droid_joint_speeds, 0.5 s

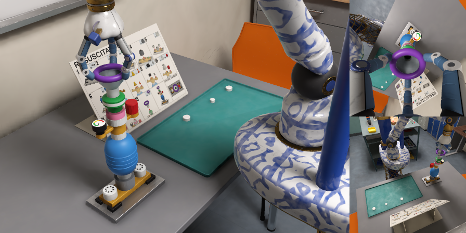R joints -64 27 -35 72 16 86 25, 431 326 397, 0 0 -100, 99 10 0, 73, tips 0 -45 146, 39 22 146, -37 22 146. Torso joints 521. Base. Camera -248 896 833, 54 -64 -55, -78 -63 -3

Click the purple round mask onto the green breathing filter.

[0.00, 0.00, 0.01, 0.03, 0.00, -0.03, 0.00, 0.50, 0.000, -0.067, 0.020, 0.079, 0.044, 0.036, -0.078, 0.046, 0.038, 0.000, 0.000, 0.000, 0.000]
